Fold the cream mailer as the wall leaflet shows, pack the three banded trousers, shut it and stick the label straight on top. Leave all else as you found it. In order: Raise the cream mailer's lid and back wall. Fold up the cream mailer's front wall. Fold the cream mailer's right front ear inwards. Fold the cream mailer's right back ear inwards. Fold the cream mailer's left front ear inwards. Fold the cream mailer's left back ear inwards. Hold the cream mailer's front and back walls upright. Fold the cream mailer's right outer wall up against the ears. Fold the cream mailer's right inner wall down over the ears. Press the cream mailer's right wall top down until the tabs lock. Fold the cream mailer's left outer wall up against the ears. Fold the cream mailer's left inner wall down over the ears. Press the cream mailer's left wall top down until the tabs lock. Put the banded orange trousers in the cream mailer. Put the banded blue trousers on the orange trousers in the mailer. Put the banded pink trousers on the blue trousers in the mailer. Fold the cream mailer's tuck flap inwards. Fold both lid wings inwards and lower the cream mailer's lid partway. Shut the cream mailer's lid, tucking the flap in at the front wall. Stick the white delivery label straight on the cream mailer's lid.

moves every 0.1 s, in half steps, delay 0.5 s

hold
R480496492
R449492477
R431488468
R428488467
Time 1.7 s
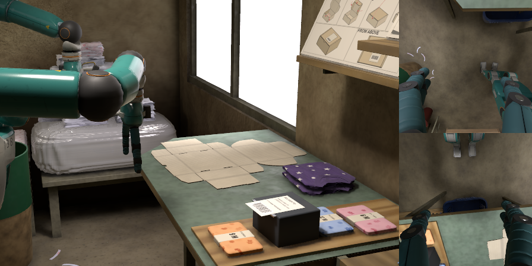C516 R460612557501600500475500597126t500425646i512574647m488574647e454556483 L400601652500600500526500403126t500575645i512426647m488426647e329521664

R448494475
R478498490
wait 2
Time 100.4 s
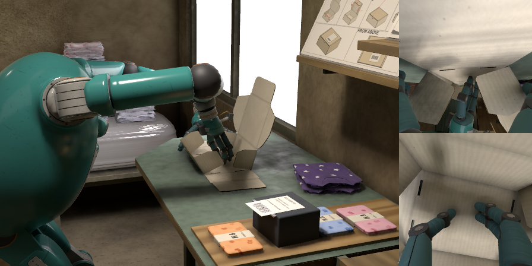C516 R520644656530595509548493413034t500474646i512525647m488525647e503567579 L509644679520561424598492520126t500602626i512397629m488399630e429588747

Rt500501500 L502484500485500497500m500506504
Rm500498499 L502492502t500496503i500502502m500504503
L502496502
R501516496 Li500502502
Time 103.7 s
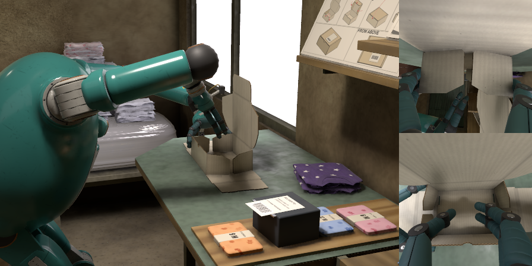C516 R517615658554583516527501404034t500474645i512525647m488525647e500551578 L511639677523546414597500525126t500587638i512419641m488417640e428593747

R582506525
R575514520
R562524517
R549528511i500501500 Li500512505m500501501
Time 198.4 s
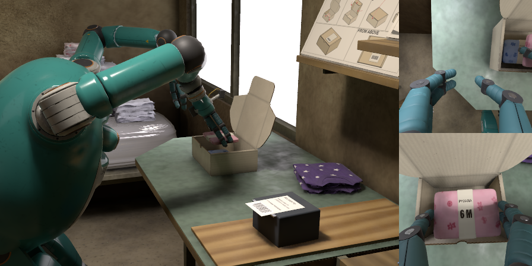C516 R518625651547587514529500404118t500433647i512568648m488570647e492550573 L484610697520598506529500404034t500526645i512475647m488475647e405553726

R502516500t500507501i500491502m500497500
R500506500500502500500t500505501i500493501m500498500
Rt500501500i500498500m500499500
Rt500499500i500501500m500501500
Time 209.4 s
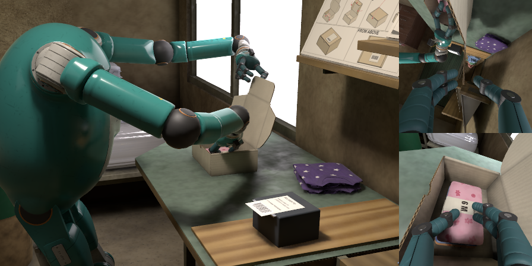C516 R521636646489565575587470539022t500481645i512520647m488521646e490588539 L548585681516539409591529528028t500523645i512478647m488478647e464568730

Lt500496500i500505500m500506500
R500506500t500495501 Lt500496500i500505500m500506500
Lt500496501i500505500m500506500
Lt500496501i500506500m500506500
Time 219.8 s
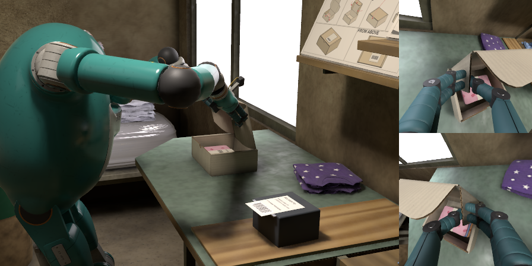C516 R529606630545563563558533425000t500492646i512507646m488509645e489564520 L513607676574562476498466406000t500509645i512494645m488493645e424604739

R477534494519482480500t500529482i500484493m500481492e417606479 L476542490497520474500e406524475
R481534496512484490500e437570488 L478542490497516484500e431514479
R483536497508488498500e458540492 L480544492495512497500e452508485
R485534499507490503500e474520493 L484542491494512503500i500514494e470502493
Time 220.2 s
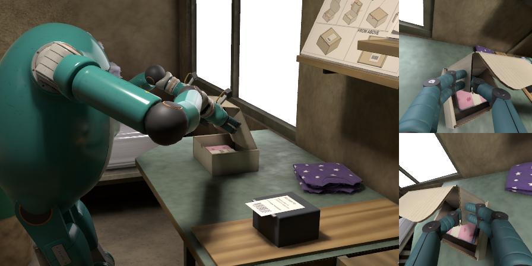C516 R525610629555542572562537431001t500490647i512507646m488509645e479585514 L509611675587542473489463408001t500511646i512494645m488492645e406614735

R488532500505490503500t500530481i500485494e487510494 L488538492496510503500e480496502
R492524502t500531481m500478490e493506495 L493532493496508503500e486496503
R496516503e498502498 L495524495e493496503
Re502496500 L497518494495508505500e497494507
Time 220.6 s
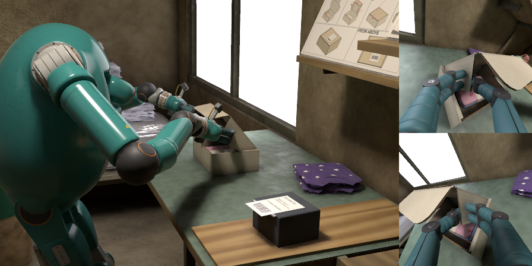C516 R520617627553532579571533438003t500489647i512507645m488511646e465602511 L505617674589531466477466409003t500512646i512494645m488490646e390619729

R501508504 Le502490512
Lt500471482m500521490
L499512496
Rt500529482i500487495m500479490 Lt500473484i500512496m500519491
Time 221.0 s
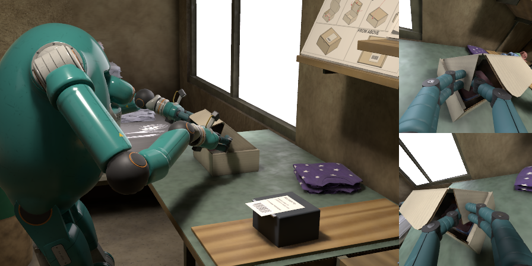C516 R518621627552531580573533440004t500489647i512508645m488512647e461605511 L503622673589530465475467409004t500512646i512493645m488490646e386621726

Rt500523487i500492498m500484493 Lt500478489i500507499m500515494
R501506504501494506500t500520490i500495500m500487495 Lt500482491i500504500m500512496
R503504506499490506500t500517491i500498500m500489496 Lt500485493i500502501m500510497
R509504504496488503500t500515493i500499501m500491497e527468495 Lt500487494i500501501m500508497
R509502502494490501500t500513493m500492497e524472495 Lt500488494m500508497
R504502499494490501500t500512494e519474494 Lt500491496i500501500m500506498
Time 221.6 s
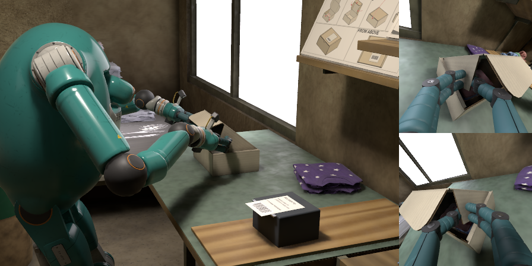C516 R518622627552530580573533440004t500489647i512508645m488512647e461606511 L503622673588530464475467409004t500512646i512493645m488490646e386621726

R502500498494492501500t500511495m500493498 L500506498498504502500t500497499m500502500
R502500500496494501500t500510496e512482498 L500506498500504502500t500501500i500500499m500499500e502502498
Re508490498 L500506498t500501500i500498500m500498500e499502496
Rt500509496i500497499m500494498 Lt500502500i500497500m500496500e500498502
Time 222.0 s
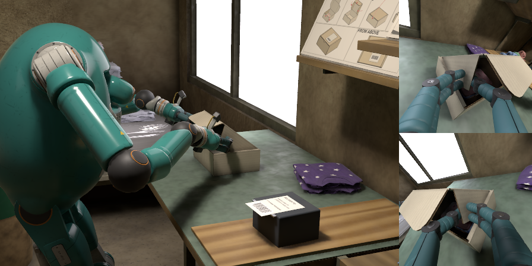C516 R519622627548533581575532443005t500489647i512510647m488512647e464602510 L503623673588531463474466410006t500513647i512491647m488489647e386620727

Lt500503499i500496500m500495500
Lt500505499i500493500m500494500
R498504500498498502500 Lt500503499i500493500
Ri500498500 L498502498t500501499i500495500m500499500
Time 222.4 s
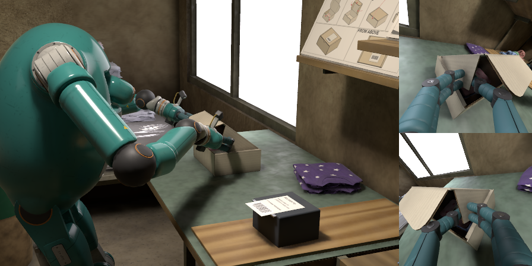C516 R520622627545536582578529444005t500489647i512511647m488512648e466600510 L503623672587532462473466410008t500515647i512490647m488488647e386621726

Rt500508497 L479504496i500499500e475506485
L458506494e450508473
R500502498 L449504508499500504500m500501500e442494485
L451498530496500511500
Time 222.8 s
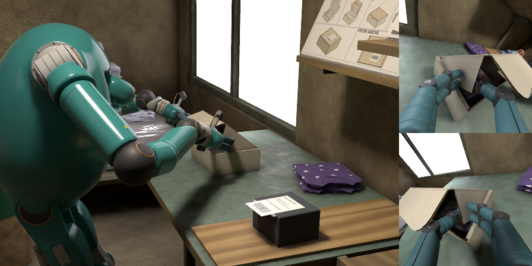C516 R519622627545536582578529444004t500490647i512510647m488512647e467599510 L503623672587532461473465410018t500519646i512485647m488483647e386620727

L459484553490500532500t500499500
L471472563482500554500
L485466552478500567500
L497464535479502569500t500503500i500497500m500497500
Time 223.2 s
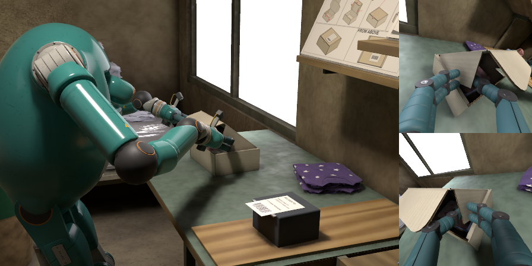C516 R519622627544537582578529445004t500490647i512510647m488512647e467599510 L497624672586532461473465410019t500519646i512482647m488482647e377621723

L510454522486512556500
L523444512494528534500t500504500i500497500m500497500
L533448500503548507500t500507500i500493500m500493500
L539458489511564486500t500504500i500496500m500496500
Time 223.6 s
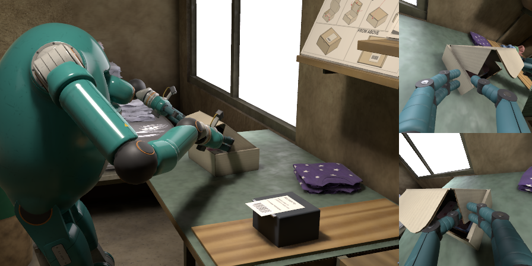C516 R519622627544537582578529445004t500490647i512510647m488512647e467598509 L488621683574552457486450414018t500518646i512483647m488483647e382604741

L542464484514572475500t500510500i500489500m500489500
L541468482513574473500t500503500i500497500m500497500e599502483
L543472478513574471500t500510500i500490500m500490500
L543474471513574471500t500503500i500497500m500497500
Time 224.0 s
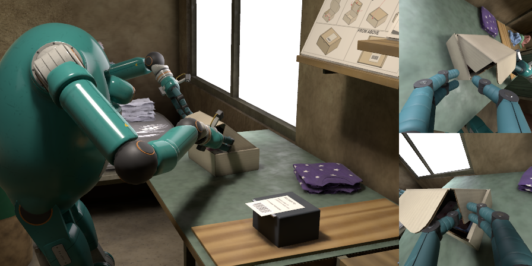C516 R519622627544537582578529445004t500490647i512510647m488512647e467598509 L490611687545570445492441419025t500522646i512480647m488480647e402590751

L545472461513572473500t500511500i500489500m500489500
L547478446514564475500t500513500i500487500m500487500
L539494427509538484500
L530510415503514493500
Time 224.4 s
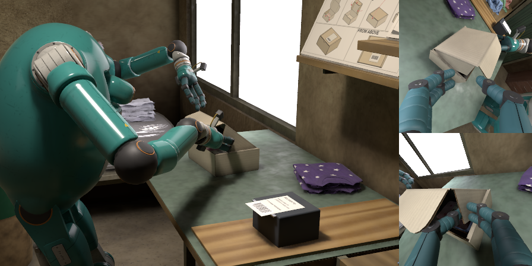C516 R519622627544537582578529445004t500490647i512510647m488512647e467599509 L499604683524570433442455432041t500529646i512472647m488472647e423589749

L521518421
L515520438
L508512466
L502504491
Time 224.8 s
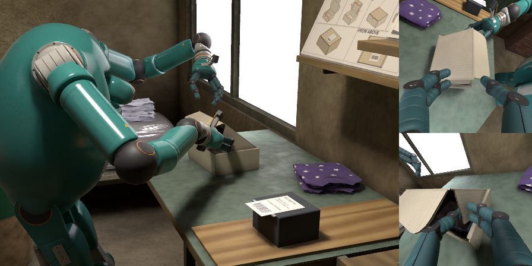C516 R519622627544537582578529444004t500490647i512510647m488512647e467599509 L508599673503574433409474468065t500542646i512460647m488460647e446587739

hold
hold
R500502502
R501502504 L502500502 B499498501
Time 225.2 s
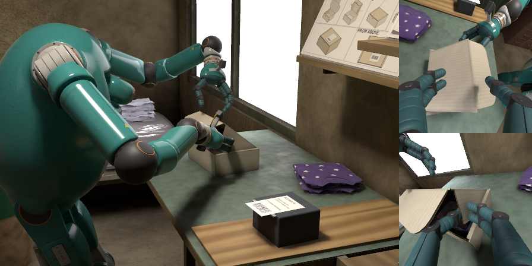C516 R519622627544537582578529445004t500490647i512510647m488512647e467599509 L512603657502574433408476470073t500546646i512456647m488456647e453589732

R503502507 L505500507 B498496501
R504502511 L506500509 B497494502
R505502513 L507500513500502500500 B496491503
R507500517502502500500 L509500517 B496489504
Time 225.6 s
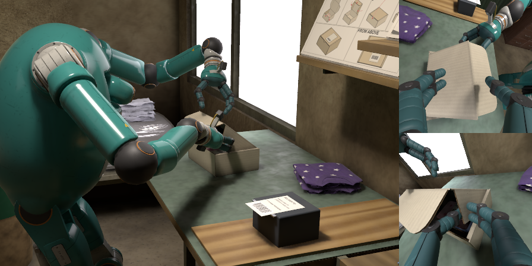C516 R519622627544537582578529445004t500490647i512510647m488512647e467599509 L513603657503574433408476470073t500546646i512456647m488456647e453589732

R508500519 L510500519500502500500 B495488505
R508500519 L512500518 B494487505
R508500521 L510500520500502500500 B494487505
R508500519500502500500 L510500519 B495487505
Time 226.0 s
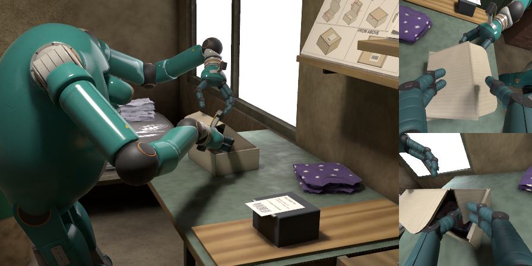C516 R519622627544537582578529445004t500491647i512510647m488512647e468599509 L513603657503574433408476470073t500546646i512456647m488456647e451589730

R507500517 L512500518 B495488505
R507502515 L509500517500502500500 B495490504
R507502513500500502500 L507500513 B496492503
R504502509 L504502509 B498494502
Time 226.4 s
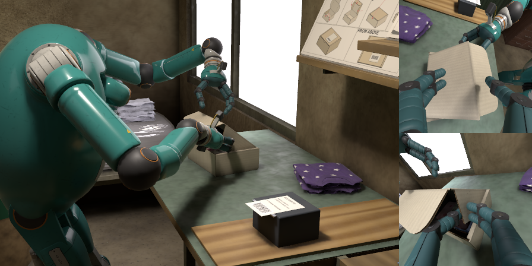C516 R519622627544536582579529445003t500491647i512510647m488512647e469602509 L512603657503574433408476470073t500546646i512456647m488456647e448588725

R501502506 L503502506
hold
hold
hold
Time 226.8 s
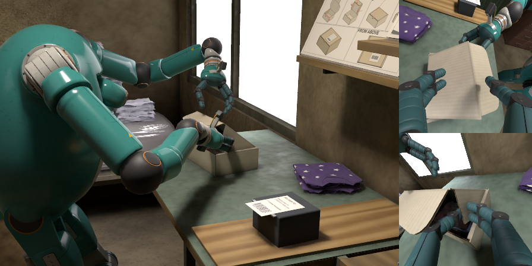C516 R519622627544536582579529445003t500491647i512510647m488512647e470604508 L512603657503574433408476470073t500546646i512456647m488456647e446587721

hold
hold
R500500500500500500500
Re494508503
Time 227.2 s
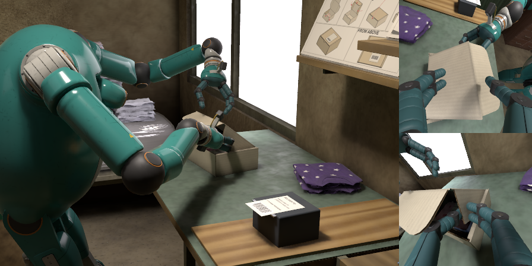C516 R519622627544536582579529445003t500491647i512510647m488512647e470604508 L513603658503574433408476469073t500546646i512456647m488456647e445587721

Re483526507
Re472538514
Re467544519
Re464544523
Re468540522
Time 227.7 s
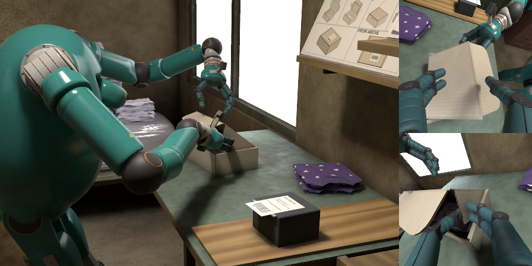C516 R519622627544536582578529445003t500491647i512510647m488512647e470605509 L513603658503574433408476469073t500546646i512456647m488456647e445587721

R500500500
hold
hold
L491508498500494500500
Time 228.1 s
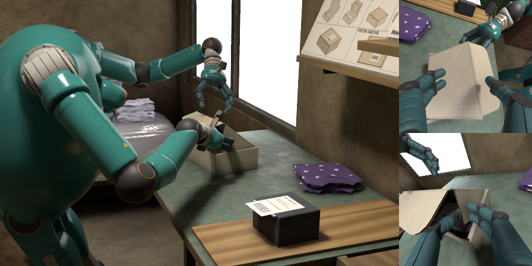C516 R519622627544536582579529445003t500491647i512510647m488512647e463614512 L513603658503574433408476469073t500546646i512456647m488456647e445587721

Rt500505498m500495498 L482518493502488498500
Rt500502500i500499500m500498500 L478522492502484498500
Rt500499500i500501500m500501500 L480520492502484498500
Rt500498500i500502500m500502500 L480520492502484498500
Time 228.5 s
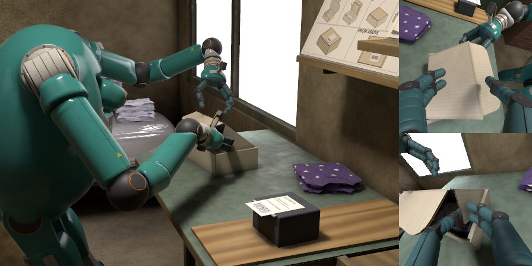C516 R519622627544536582578529445003t500491647i512510647m488512647e461616514 L513603658503574433408476469073t500546646i512456647m488456647e445587721

R498502498502498500500t500497500i500504500m500504500 L480520492500486498500
R483506487507484503500t500496499i500505500m500505500 L489514494500492500500
R472508469510474508500t500492499i500506500m500507500
R486500446505482513500i500504499m500504499
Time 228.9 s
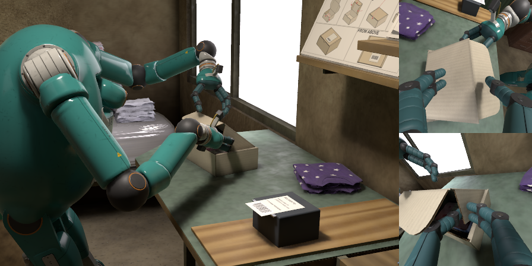C516 R519622627544536582578529445004t500490647i512510647m488513648e461616514 L509607656510575434411477461073t500546646i512456647m488456647e439590724

R502492435494494522500t500496499m500500499
R514478436479498541500m500498499 L498502500m500501500
R524468444467498561500
R525462461463498570500m500498500
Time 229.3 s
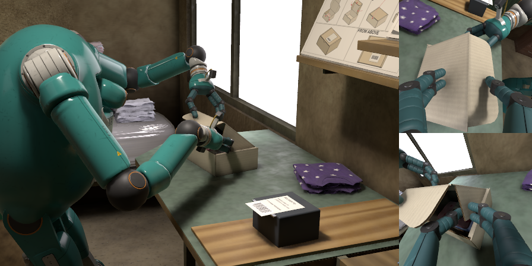C516 R517623625537535586582532452012t500487647i512514647m488517648e463610506 L506609655516575436414479453073t500546646i512456647m488455647e435592725

R524462477463494564500
R537472493476476525500
R554484508491456485500t500501500
R564496514501444461500t500503499i500498499m500497499 Lm500502499
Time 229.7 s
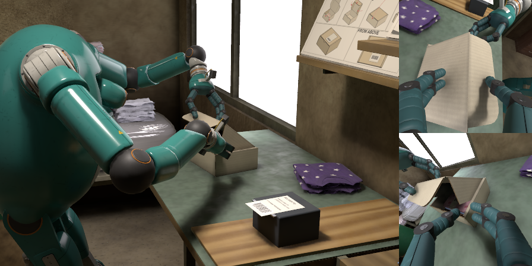C516 R517620611523549584574547452019t500481646i512517646m488518647e472590496 L506610655516575436414479453074t500546646i512456647m488454647e435592725

R569498517505442454500
R581500527499458462500m500499500
R591498538489484476500t500496500i500503500m500504500
R579498552479520498500t500490501i500509501m500510501
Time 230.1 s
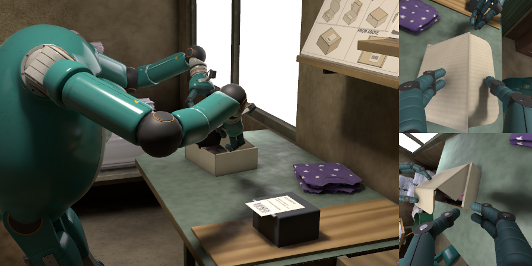C516 R524614607496569572564557449019t500482645i512517646m488517647e484580507 L506610655516575436414479454074t500546646i512456647m488455647e435592725

R561500562471552518500t500494501i500505501m500505500 Lm500502501
R546500571468566524500t500489500i500511500m500511500
R530500582469564520500t500496500i500504500m500504500
R504508597474542503500t500489500i500511500m500511500
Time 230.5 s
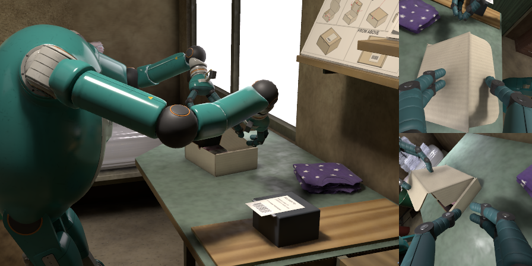C516 R541614612490572569591535477014t500484645i512516646m488515646e492578525 L506610655516575436414478454073t500546646i512456647m488455646e435592725

R480516610479520488500t500496500i500504500m500504500
R469526612486510478500t500489500i500511500m500511500
R469534606492506477500t500497500i500504500m500504500
R474540588495502485500t500490500i500511500m500511500
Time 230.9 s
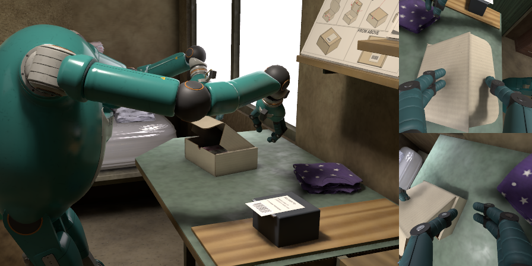C516 R553614625502584554571537440034t500474645i512525646m488525647e497567547 L506610655516575436414478454073t500546646i512456647m488455646e435592725

R480542567498502492500t500485500i500516500m500516500
R483546548 L500502498502500498500
R482550536 L500506498503500493500
R481544520 L498506498504500491500m500501500
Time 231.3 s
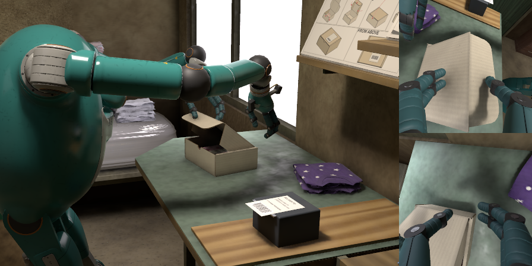C516 R550618649518589541563522426051t500465645i512533646m488533647e494565567 L506610655516575436414478454073t500546646i512456647m488455647e435592725

R481534508 L498506500505500493500
R483522497
R482512491
R488506492
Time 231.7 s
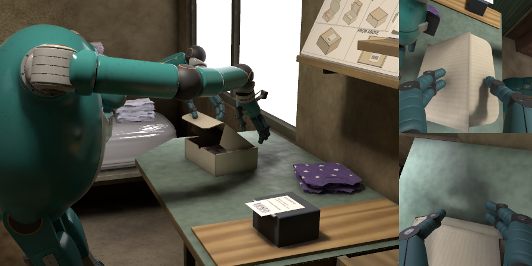C516 R545628662523589540563518424080t500451646i512548647m488548647e489569580 L506610655517575436414480453073t500546646i512456647m488455647e434592725

hold
hold
Lm500499500
L502502500502500498500
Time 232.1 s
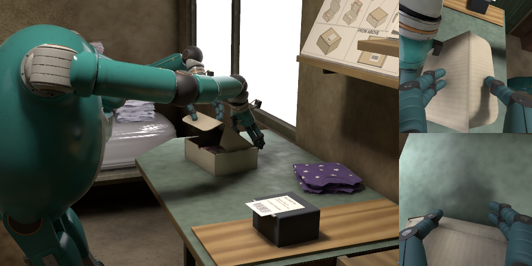C516 R541634664523589540563517425084t500449645i512550646m488550647e489572577 L506611655520576438413485453073t500546646i512456647m488456647e433592726

L505510503506498487500t500500499
Rt500499500 L510520508512498477500
L512526508512500477500
L512528508511500482500t500498500
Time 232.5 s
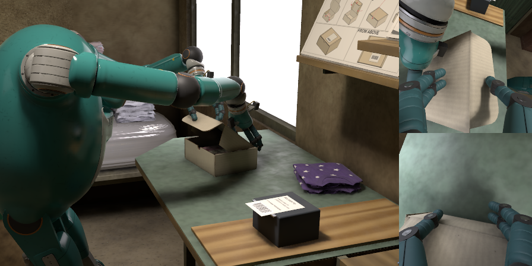C516 R540635663523589540563517424084t500449645i512550646m488550647e490572576 L506611655520576438413485453073t500546646i512456647m488456647e433592726

L512528508510500486500
L512528508506500489500t500497501
L509518506t500496501
Lt500495501
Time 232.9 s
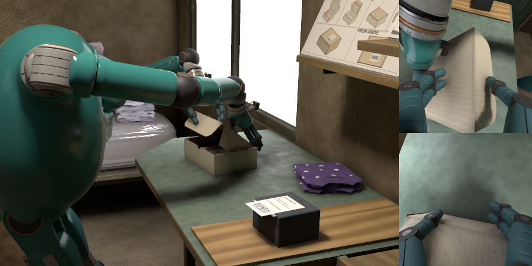C516 R540635663523589540563517424084t500449645i512550646m488550647e490572576 L508614656530577443412499452075t500548645i512456647m488455647e430594727

Lt500494500
L502502502t500494500
Rm500499500 Lt500493500
hold
